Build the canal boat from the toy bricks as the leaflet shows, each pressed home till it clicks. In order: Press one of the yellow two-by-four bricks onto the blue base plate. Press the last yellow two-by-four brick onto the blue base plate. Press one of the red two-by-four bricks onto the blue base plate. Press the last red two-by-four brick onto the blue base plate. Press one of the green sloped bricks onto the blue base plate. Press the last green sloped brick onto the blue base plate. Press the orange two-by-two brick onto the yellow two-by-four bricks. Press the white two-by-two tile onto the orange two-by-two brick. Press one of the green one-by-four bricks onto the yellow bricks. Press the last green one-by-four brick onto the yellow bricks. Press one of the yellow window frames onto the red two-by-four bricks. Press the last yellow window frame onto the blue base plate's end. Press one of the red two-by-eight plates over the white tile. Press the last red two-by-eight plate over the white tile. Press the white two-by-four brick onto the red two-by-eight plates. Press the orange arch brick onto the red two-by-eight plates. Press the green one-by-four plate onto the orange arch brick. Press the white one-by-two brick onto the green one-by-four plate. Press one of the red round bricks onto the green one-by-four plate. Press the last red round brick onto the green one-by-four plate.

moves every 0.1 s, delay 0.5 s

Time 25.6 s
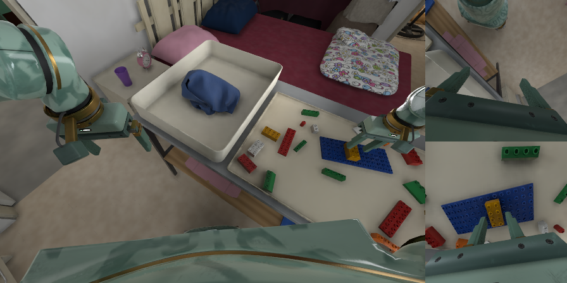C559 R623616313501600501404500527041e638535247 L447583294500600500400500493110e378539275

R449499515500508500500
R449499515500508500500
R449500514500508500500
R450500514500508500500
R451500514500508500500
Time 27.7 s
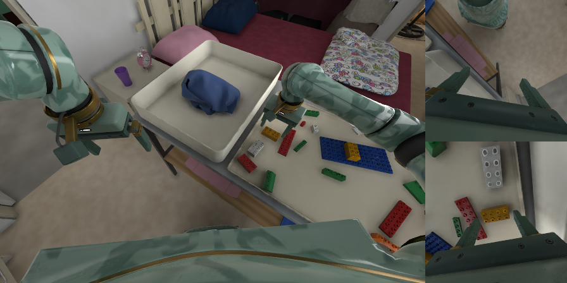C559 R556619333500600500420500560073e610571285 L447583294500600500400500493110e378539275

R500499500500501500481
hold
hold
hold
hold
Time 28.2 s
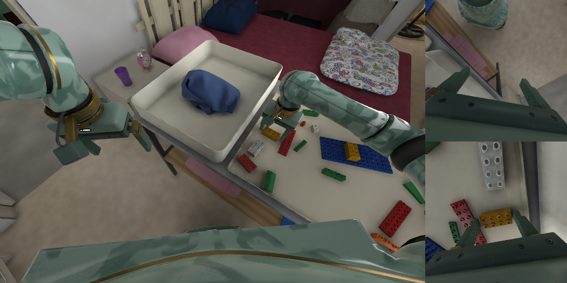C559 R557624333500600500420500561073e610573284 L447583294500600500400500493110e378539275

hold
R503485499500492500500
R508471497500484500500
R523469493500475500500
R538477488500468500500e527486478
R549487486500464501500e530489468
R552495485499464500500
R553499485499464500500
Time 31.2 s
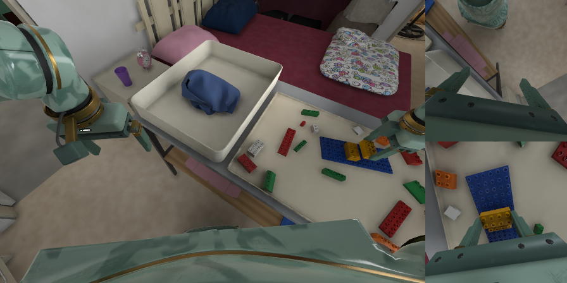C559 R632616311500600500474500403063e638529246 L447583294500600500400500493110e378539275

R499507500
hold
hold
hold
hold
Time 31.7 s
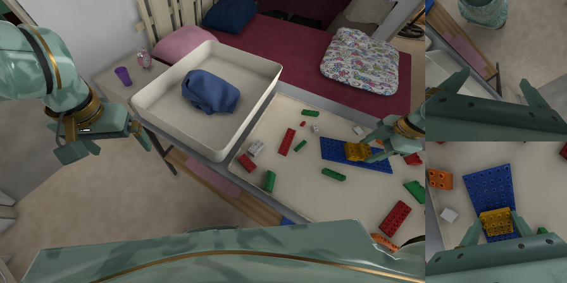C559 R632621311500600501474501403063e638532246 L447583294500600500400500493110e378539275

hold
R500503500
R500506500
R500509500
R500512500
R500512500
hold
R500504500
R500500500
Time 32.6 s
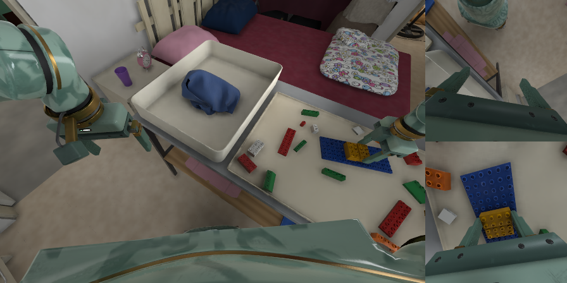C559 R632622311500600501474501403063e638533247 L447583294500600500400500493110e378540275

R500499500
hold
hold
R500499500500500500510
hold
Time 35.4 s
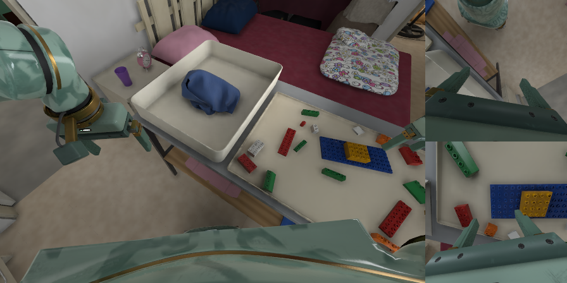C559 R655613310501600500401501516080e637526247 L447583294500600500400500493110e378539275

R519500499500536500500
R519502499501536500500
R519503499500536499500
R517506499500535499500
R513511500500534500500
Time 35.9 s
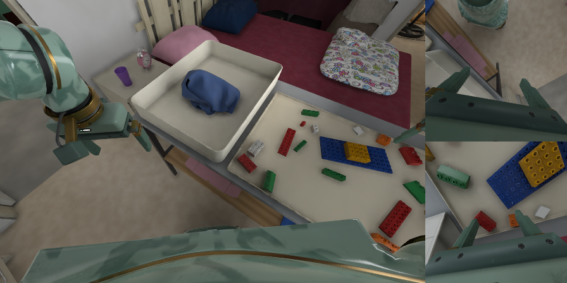C559 R665612309500600500432500573080e637530248 L447583294500600500400500493110e378539275

R507514500500526499500
R502514500500516499500
R501508500500507499500
hold
R500500500
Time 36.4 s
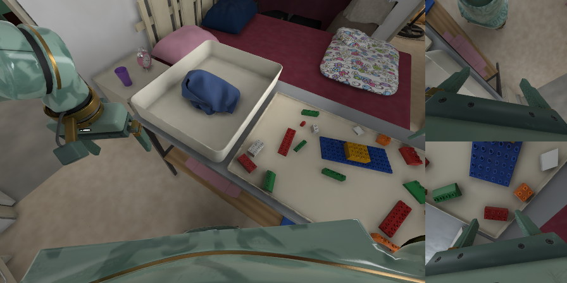C559 R674614309500600500484500599080e637541249 L447583294500600500400500493110e378539275

R500499499500500500500
hold
hold
hold
R500508499
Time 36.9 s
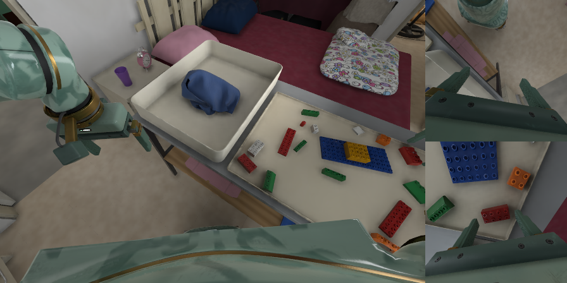C559 R676619309500600500511500599080e636548250 L447583294500600500400500493110e378539275

R500515499
R500514499
R500508500
hold
hold
hold
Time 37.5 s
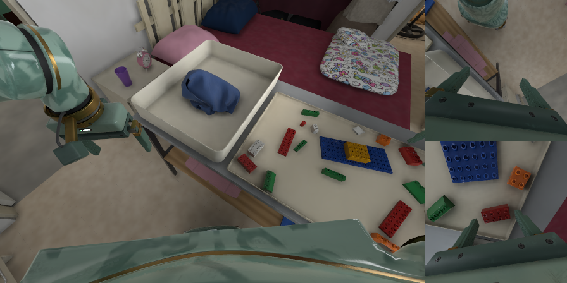C559 R676620308500600500511500599080e636549250 L447583294500600500400500493110e378539275

R500500499500501500474
hold
R500499500
R500499500
hold
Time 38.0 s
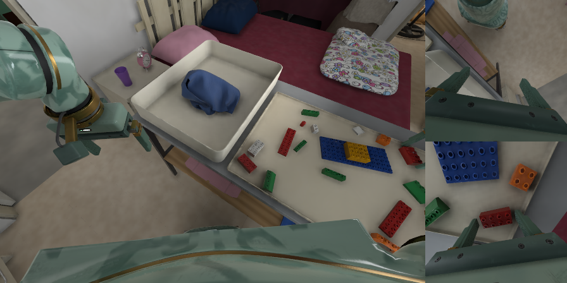C559 R676624308500600500511500599080e635552251 L447583294500600500400500493110e378539275

hold
hold
R499487500
R495474500501501500500
R483469500501503500500
R468473500500504500500e502433498
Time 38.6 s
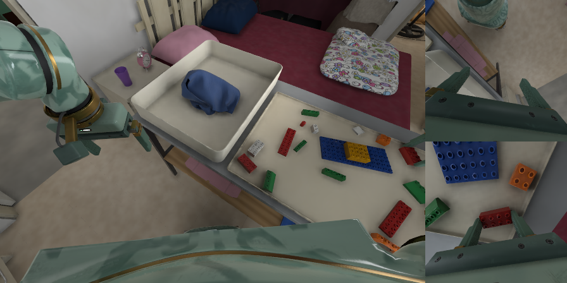C559 R676624308500600500512500599063e635552251 L447583294500600500400500493110e378539275

R456483500500505501500e497438502
R452492498500505501500
R452499498500505501500
R455500499500504501500
R460502500500504501500
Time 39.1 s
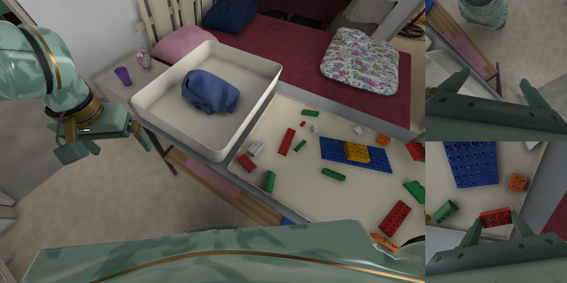C559 R671615309501600501515499599063e637540249 L447583294500600500400500493110e378539275

R467504500500503501500
R479507500500502501500
R490509500
R496507500
hold
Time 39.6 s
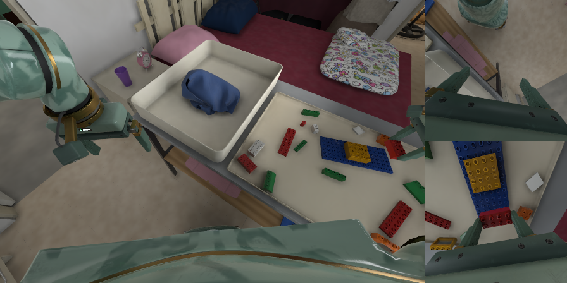C559 R648612309501600500522500597063e635517249 L447583294500600500400500493110e378539275

hold
R500499499500501500500
hold
hold
R501501499
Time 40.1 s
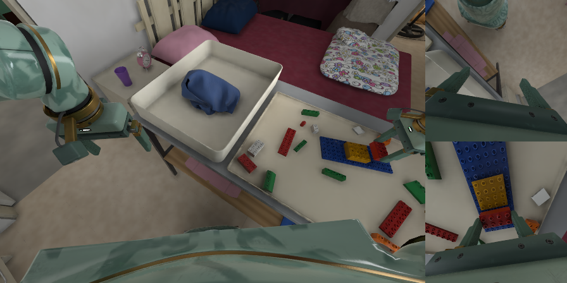C559 R640616309500600500525500597063e635517251 L447583294500600500400500493110e378539275

R501504499
R501507499
R500509499
R499511499
R499511500
R499507501
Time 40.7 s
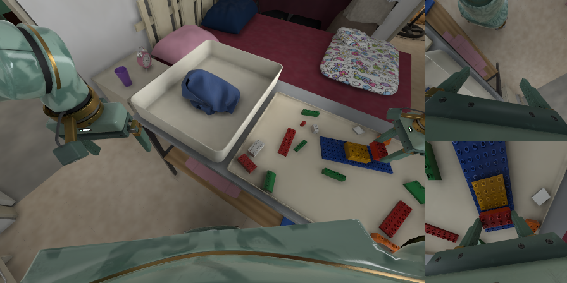C559 R640616309500600500526500597063e635517251 L447583294500600500400500493110e378539275

R500504500
hold
hold
hold
hold
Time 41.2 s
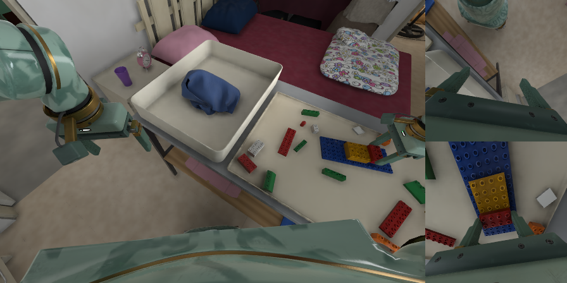C559 R640621309500600500526500597063e636522251 L447583294500600500400500493110e378539275

hold
R500504499
R501507499
R501510499
R501513499
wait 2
R501505499
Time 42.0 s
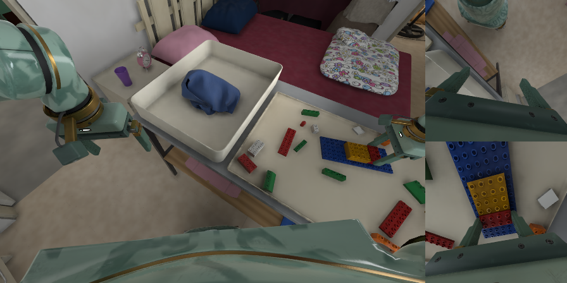C559 R640622309500600500526500597063e636523251 L447583294500600500400500493110e378539275

R501501499500501500500
R501500499
hold
hold
R500500500500500500510
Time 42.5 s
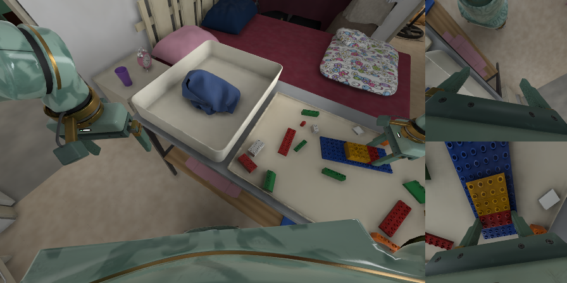C559 R640623309500600500526500597063e637525251 L447583294500600500400500493110e379539275

hold
hold
R500499499
hold
hold
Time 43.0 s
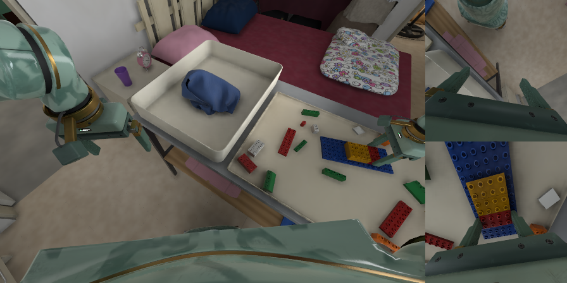C559 R640623309500600500526500596063e636524251 L447583294500600500400500493110e378539275

hold
hold
hold
R499500501
hold
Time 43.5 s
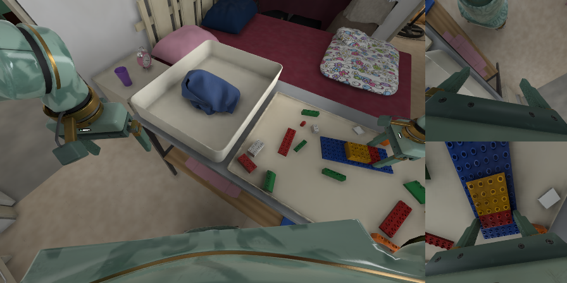C559 R640623308500600500526500596073e636524251 L447583294500600500400500493110e378539275

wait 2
R500484499
R498469499500498500500
R485464499500489500500
R473471498500482500500
R478483498500486500500e500494491
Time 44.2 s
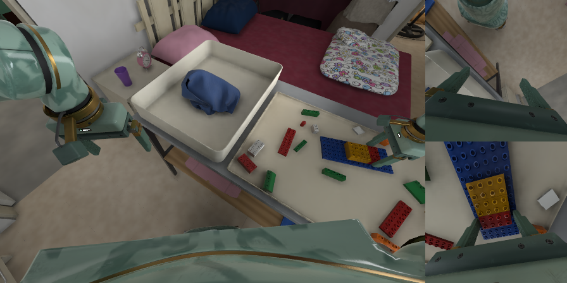C559 R640623309500600500526500596073e636524251 L447583294500600500400500493110e378539275

R491494499500494500500e507514486
Re509523485
Re507521489
Re505518491
Re504516493
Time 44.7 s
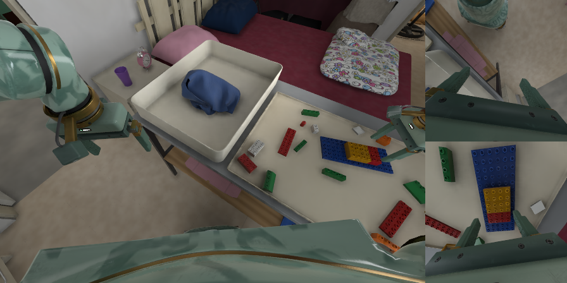C559 R633609308501600500510499600073e634512250 L447583294500600500400500493110e378539275

Re503514494
Re503515493
hold
Re502511495
R495500499499497500469
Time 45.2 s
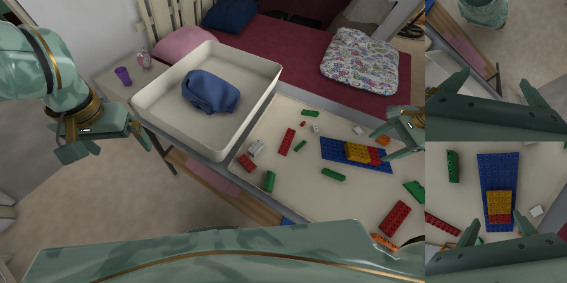C559 R632609308500600501507499600073e637520244 L447583294500600500400500493110e378539275

R474500499500484500500
R454502496500472500500
R444501496500466500500
R443501496500465501500
R444501496500465501500
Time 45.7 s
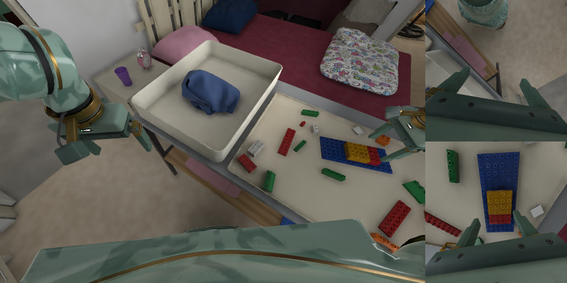C559 R632609309500600500507500600073e638528241 L447583294500600500400500493110e378540275

R444501496500465500500
R443501496500465500500
R443501496499465501500
R444501496499465501500e487535534
R444502496500465500500
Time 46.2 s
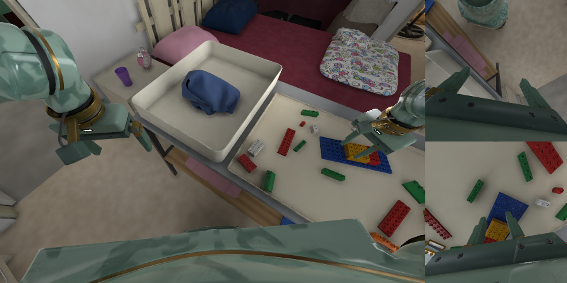C559 R607610307500600501456500590042e638532244 L447584294500600500400500493110e378540275

R443501497500465500500
R443501496500466501500
R444501496500466501500
R445502495499465500500
R445502496499465500500
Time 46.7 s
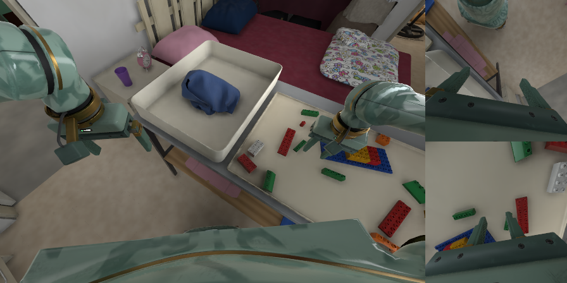C559 R575610305501600500408500539042e633551262 L447583294500600500400500493110e378539275

R447504496500467500500
R455509496500471501500
R466514497500476501500
R481517498500483501500
R492516499500489500500
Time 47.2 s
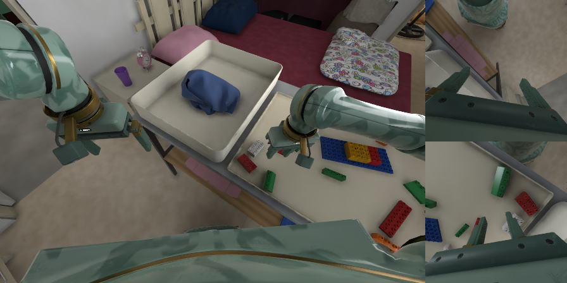C559 R548611303501600500402501483042e619564280 L447583294500600500400500493110e378539275

R498509499500495500500
R500503499
hold
hold
hold
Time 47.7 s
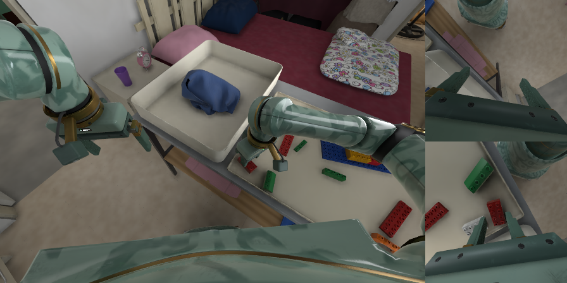C559 R530618302501600500419500441042e600575290 L447583294500600500400500493110e378539275

hold
R500500500
R500502500
R500505500
R500505500
R500504500
hold
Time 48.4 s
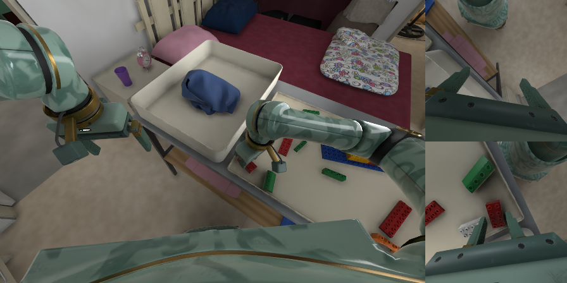C559 R530619302500600500420500440042e600576290 L447583294500600500400500493110e378539275

R500501499
hold
R500500499500500500474
hold
hold
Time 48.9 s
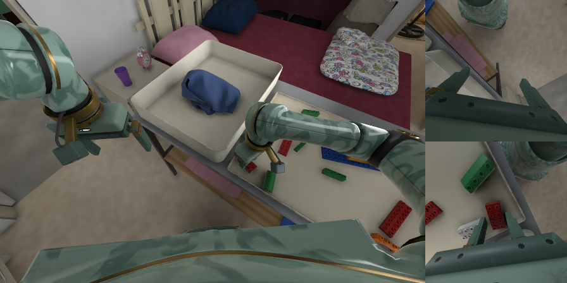C559 R530621302500600500420500440042e600577289 L447583294500600500400500493110e378539275

hold
hold
hold
R503485501500503500500
R508472501500507500500
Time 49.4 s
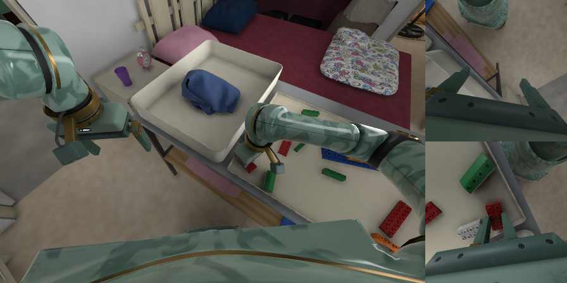C559 R530622302500600500420500440025e600578289 L447583294500600500400500493110e378539275

R523470503500511500500
R539478505500513500500e535478484
R549487507500514500500e542482471
R552495508500515500500e541484465
R553499508500515500500
R553500508500514499500
R554499508500514499500
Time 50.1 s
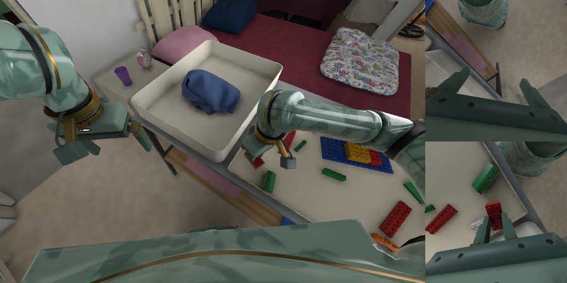C559 R539611304500600500412500452025e609568288 L447583294500600500400500493110e378539275

R553499508500515500500
R553499508500515500500
R553500507500515499500
R553500507500515499500
R553499508501514500500
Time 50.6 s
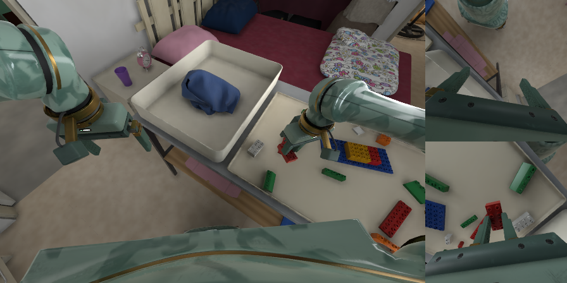C559 R564610307500600500403500474025e625560273 L447583294500600500400500493110e378539275

R552499508501514500500
R550499507500514499500
R544501506500512499500
R536504505500510500500
R524508503500508500500
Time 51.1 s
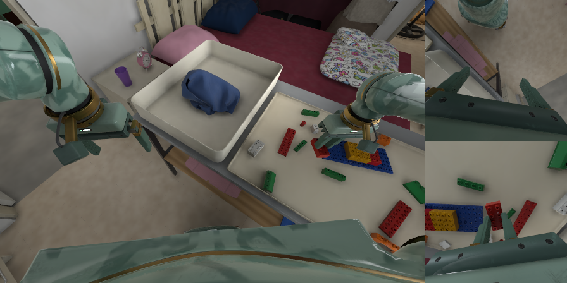C559 R595610312500600500400500503025e636543253 L447583294500600500400500493110e378539275

R512510501500505499500
R504507500
R501503500
hold
hold
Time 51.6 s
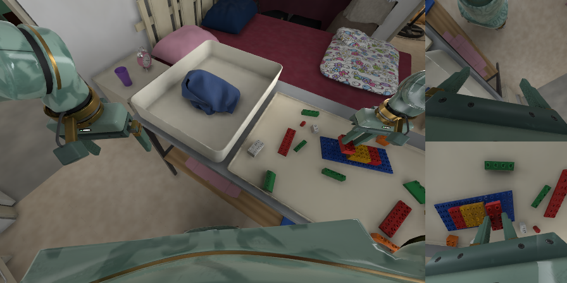C559 R615611315500600500403500523025e637538249 L447583294500600500400500493110e378539275

hold
R500501499
R500504500501501501500
R500511500
R501516499500500500500
R501513500
R501506500
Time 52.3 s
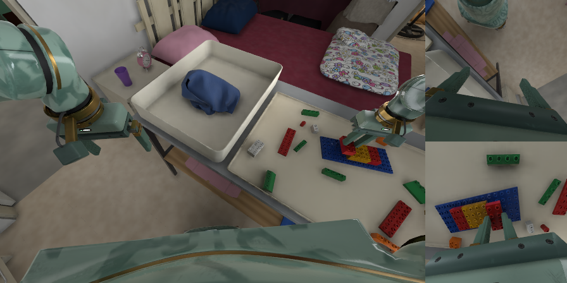C559 R617614315501600500403501525025e637538249 L447583294500600500400500493110e378539275

hold
hold
hold
hold
hold
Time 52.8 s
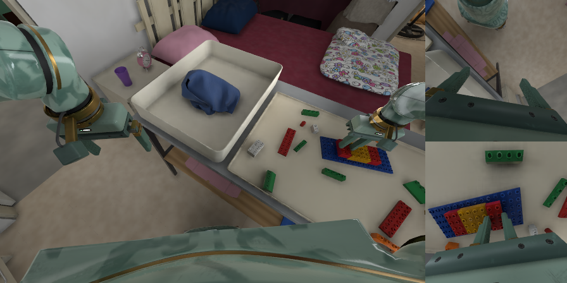C559 R617619315500600500403500526025e637540250 L447583294500600500400500493110e378539275

R500501499
R499501498
hold
R500501499
hold
R500500500
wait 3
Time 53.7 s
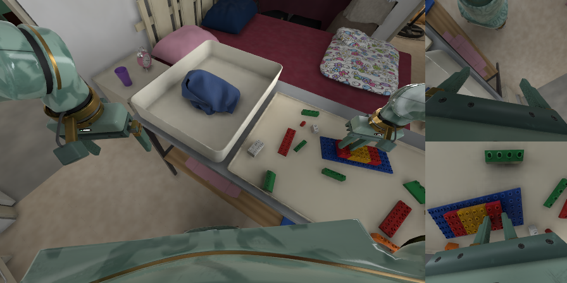C559 R617619315500600500403500526025e637540249 L447583294500600500400500493110e378539275

hold
hold
hold
R500500500500500500510
R500500500500500500508
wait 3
R500496500
R500493500
R500494500
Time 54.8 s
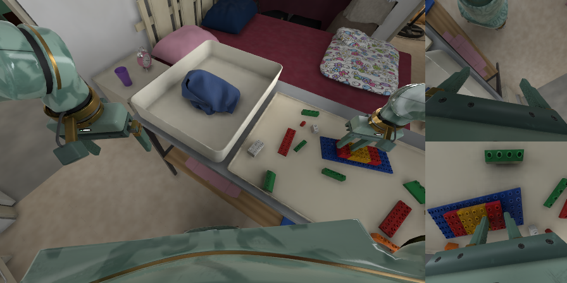C559 R617620315500600500403500526033e637540250 L447583294500600500400500493110e378539275

hold
hold
R500499499500500500476
hold
hold
R500500500
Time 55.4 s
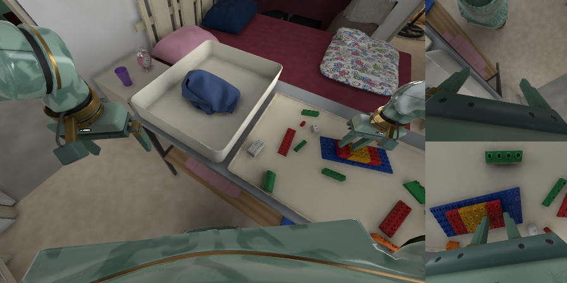C559 R617618315500600500403500526033e637540249 L447583294500600500400500493110e378539275

R500501500
R500505500
R500509499
R500510499
R500513499
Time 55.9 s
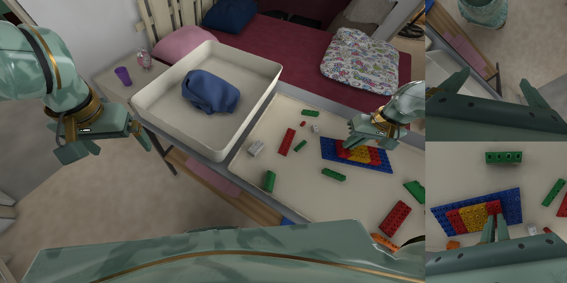C559 R617618315500600500403500526007e637539249 L447583294500600500400500493110e378539275

hold
hold
R500503499
R500497499
R500495499
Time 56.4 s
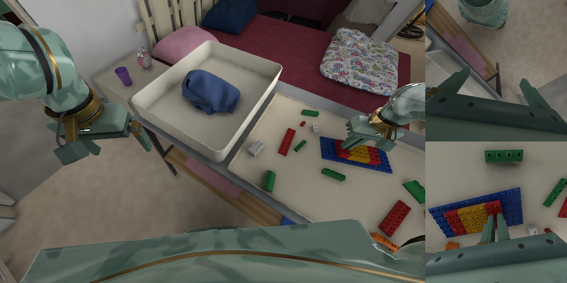C559 R617619316500600501403500526007e638540250 L447583294500600500400500493110e379540275

hold
R500498500
hold
hold
hold
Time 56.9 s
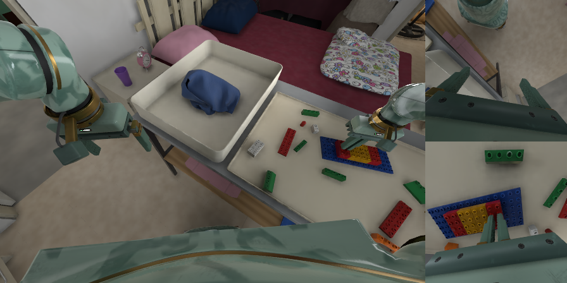C559 R617619315500600500403500526007e637540249 L447583294500600500400500493110e378539275

R499490499
R500482500
R500485500
hold
hold
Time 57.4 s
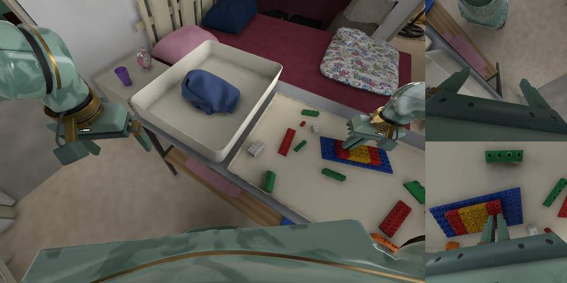C559 R617618315500600500403500526007e637540249 L447583294500600500400500493110e378539275

hold
R500499499 B499499495
B496496482
B493493466
B492491459
B494492465
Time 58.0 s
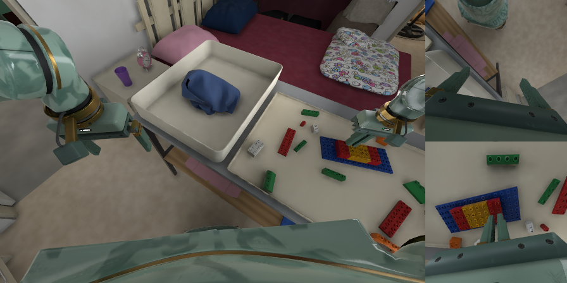C559 R617613315500600500403500526007e637538248 L447583294500600500400500493110e378539275

B497496482
hold
hold
hold
hold
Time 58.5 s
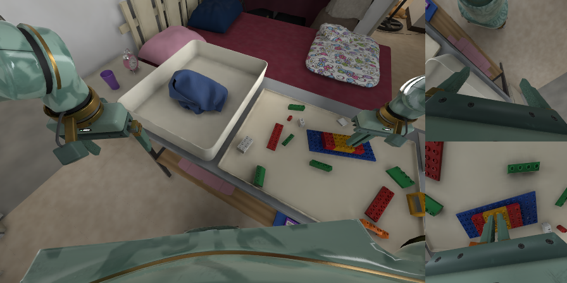C559 R617613315500600500403500526007e638538247 L447583294500600500400500493110e379539276

hold
hold
R484499497500492500540
R467500495500484500540
R454500493500478500540
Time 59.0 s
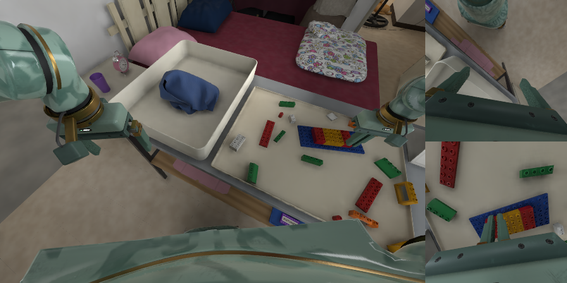C559 R617613315500600500403500526007e637538248 L447583294500600500400500493110e378539275

R447499493500474500539
R444499492500472500500
R444500492500472500500
R444500491499473501500
R443500491499472501500
